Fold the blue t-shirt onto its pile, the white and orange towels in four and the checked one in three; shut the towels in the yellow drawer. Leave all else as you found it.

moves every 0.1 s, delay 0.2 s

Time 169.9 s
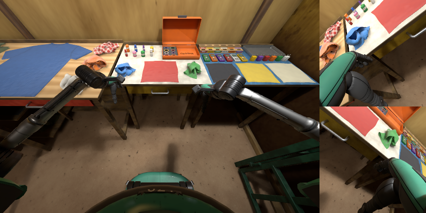C553 R552609338499600500500500600096t515488623i521606624m504606625r487607622l472604602e616564254 L442609353500600500500500400096t515512623i521394624m504394625r487393622l472396602e393575259 E500546

hold
E510497
E534491
E568482
E599474
E619469
E621469
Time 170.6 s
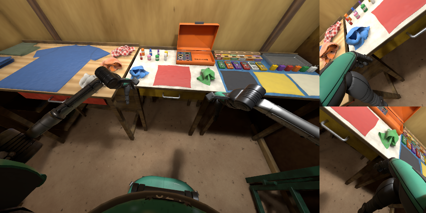C551 R570610327499600500516500599096t515488623i521606624m504606625r487607622l472604602e619565234 L463610361500600500484500401096t515512623i521394624m504394625r487393622l472396602e400576276 E510543

E605473
E572481
hold
hold
hold
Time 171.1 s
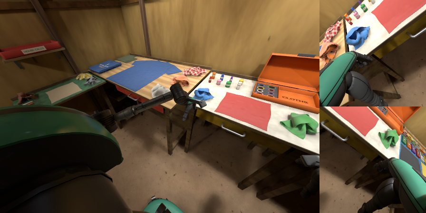C541 R610614275499600500565500576096t515488623i521606624m504606625r487607622l472604602e604569171 L536614359501600500435500424096t515512623i521394624m504394625r487393622l472396602e438579320 E541535

hold
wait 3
E511500
E535500
E568500
E597500
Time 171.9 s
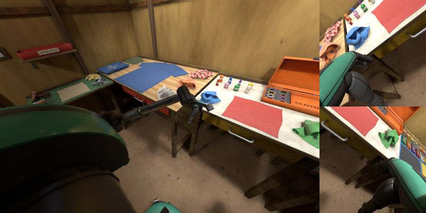C540 R612614271499600500568500573096t515488623i521606624m504606625r487607622l472604602e602569167 L542614358501600500432500427096t515512623i521394624m504394625r487393622l472396602e442580322 E543534

E611500
E606500
E582500
hold
hold
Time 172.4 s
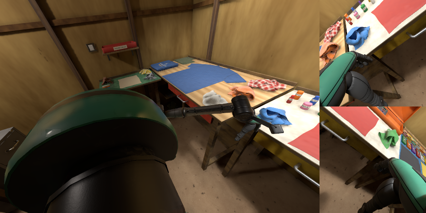C537 R619615216500600500594500535096t515488623i521606624m504606625r487607622l472604602e563570127 L595615325501600500406500465096t515512623i521394624m504394625r487393622l472396602e490581338 E570534

hold
hold
hold
hold
hold
hold
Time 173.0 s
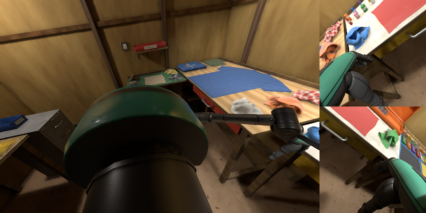C535 R615616196500600501598500519096t515488623i521606624m504606625r487607622l472604602e545571118 L610615308500600500402500481096t515512623i521394624m504394625r487393622l472396602e509581338 E580534

R499501500501500501500
R497502501502501502500
R494504501504502504500
R492507502506503507500
R490508502508504509500e499496497
R487509503509506511500e499494496
R486507507512507513500e498495496
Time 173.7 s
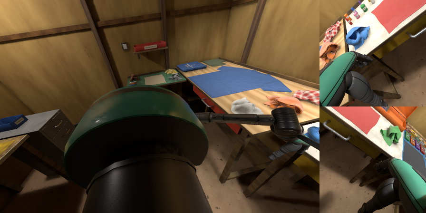C535 R613618197493600506599506516096t515488623i521606624m504606625r487607622l472604602e545571118 L610616308500600500402500481096t515512623i521394624m504394625r487393622l472396602e509581338 E580534

R487499514517508513500e498495497
R488492520521510513500e498495497
R488486524524513515500e498495496
R489481526526514517500e498495496
R491475526528516520500e498494496
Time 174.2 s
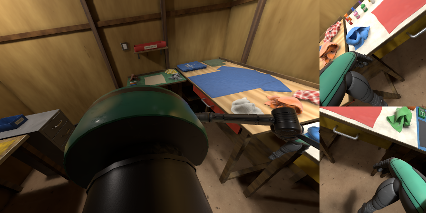C535 R605619204474590534597525507096t515488623i521606624m504606625r487607622l472604602e543568116 L610615308500600500402500481096t515512623i521394624m504394625r487393622l472396602e509581338 E580534

R494469525529518522500e497493495
R497464522530520524500e497493495
R501459519531521526500e496493495
R507455515533522529500e496492495
R513453510533524532500e496492495
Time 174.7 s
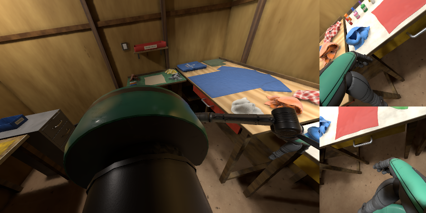C535 R601603219466547581581558500096t515488623i521606624m504606625r487607622l472604602e542564113 L610615308500600500402500481096t515512623i521394624m504394625r487393622l472396602e509581338 E580534

R518452503533524534500e496492495
R524452497534525536500e496492495
R530454489535525537500e496492495
R534458482535525539500e496492495
R537463476536525540500e496492495
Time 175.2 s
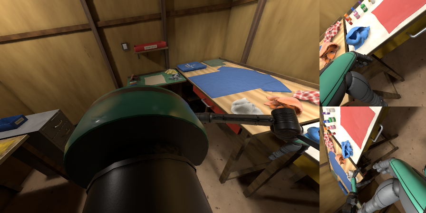C535 R610575224502478598537591520096t515488623i521606624m504606625r487607622l472604602e540560111 L611616308500600500402500481096t515512623i521394624m504394625r487393622l472396602e509581338 E580534

R537468471537525540500e496492496
R537476466537524541500
R535485463537523541500
R531494461536522541500
R526501461536522540500
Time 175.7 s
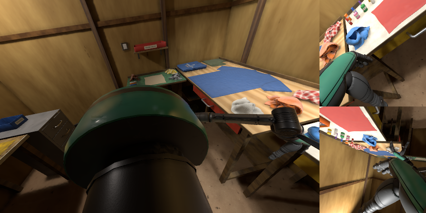C535 R632555208570452554493570571096t515488623i521606624m504606625r487607622l472604602e538555108 L610615308501600500402500481096t515512623i521394624m504394625r487393622l472396602e509581338 E580534

R521507463536522539500
R515513466535521538500
R509517469533520537500
R503520473532519536500
R498521477530518534500
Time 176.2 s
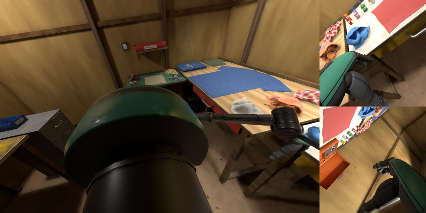C535 R647559186600503500500504600096t515488623i521606624m504606625r487607622l472604602e536551106 L610616308500600500402500481096t515512623i521394624m504394625r487393622l472396602e509581338 E580534

R493521482528518532500
R490520486526517530500
R487518490524516528500
R485516493521514526500
R484513496519513523500
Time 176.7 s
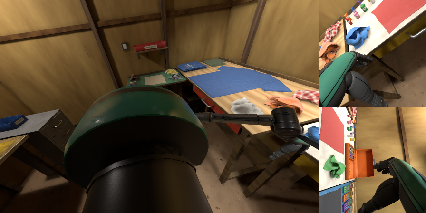C535 R645573174575565488543465583096t515488623i521606624m504606625r487607622l472604602e534547105 L610615308500600500402500481096t515512623i521394624m504394625r487393622l472396602e509581338 E580534

R485511497516512521500
R485509499514510519500
R486507500512509516500
R488505500510507514500
R491504501508505511500
